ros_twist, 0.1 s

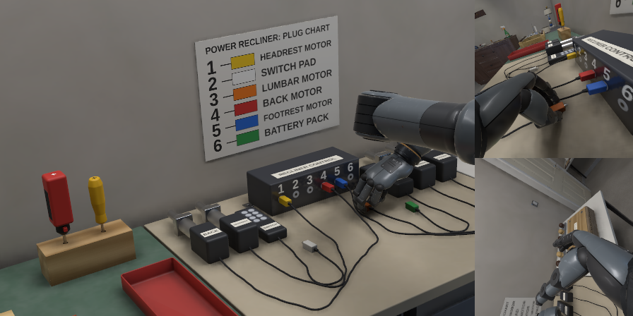R 486 -18 383, 55 83 7, 79 -49 -37, 96, tips 17 -13 122, 29 106 123, 6 107 125, -18 107 121. L 530 479 19, 13 33 -93, 81 -58 -9, 18, tips 17 -30 124, 25 -64 125, 6 -65 125, -13 -40 66. Camera -1032 382 754, 90 23 -36, 23 -97 -7

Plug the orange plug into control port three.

right_twist: {linear: {x: 0.000, y: 0.000, z: 0.000}, angular: {x: 0.00, y: 0.00, z: 0.00}}
right_gripper: {position: 0.096}
right_thumb: {thumb_x: 0.000, thumb_y: 0.000, thumb_z: 0.000}
right_index: {index_x: 0.000, index_y: 0.000, index_z: 0.000}
right_middle: {middle_x: 0.000, middle_y: 0.000, middle_z: 0.000}
right_ring: {ring_x: 0.000, ring_y: 0.000, ring_z: 0.000}
left_twist: {linear: {x: 0.000, y: 0.000, z: 0.000}, angular: {x: 0.00, y: 0.00, z: 0.00}}
left_gripper: {position: 0.009}
left_thumb: {thumb_x: 0.000, thumb_y: -0.022, thumb_z: 0.001}
left_index: {index_x: -0.002, index_y: 0.030, index_z: 0.000}
left_middle: {middle_x: 0.000, middle_y: 0.017, middle_z: 0.001}
left_ring: {ring_x: 0.000, ring_y: 0.000, ring_z: 0.000}
